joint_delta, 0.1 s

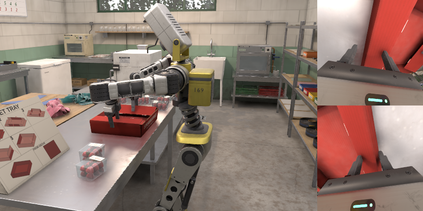R joints 103 65 -121 111 94 -65 42, 396 -282 64, 0 13 -99, 1 -99 -13, 48. L joints 86 36 -97 111 -92 66 -105, 392 51 86, 0 -29 -96, 1 -96 29, 73. Torso joints 442. Base. Camera -241 1460 586, 25 -93 -26, -97 -26 0

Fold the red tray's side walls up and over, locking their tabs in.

R492481491501473500529495 L504458481477483527523488 B500500500
